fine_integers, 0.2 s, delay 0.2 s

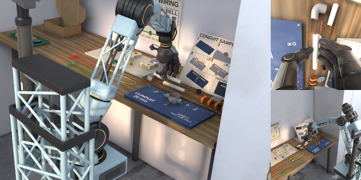R 736 173 90, 24 6 -97, 97 6 24, 15, tips 0 -20 176, 30 17 178, 0 18 178, -30 19 178. Base. Camera -760 -1022 896, 66 62 -43, 71 -71 5
73632,17292,9012,20444,21853,3155,1462,0,-1978,17564,3034,1745,17786,0,1814,17760,-3034,1853,17784,0,0,0

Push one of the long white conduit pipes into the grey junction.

65735,18325,7400,21931,22451,410,0,0,-940,17182,3034,1214,17589,0,1367,17603,-3034,1304,17610,4,0,-1
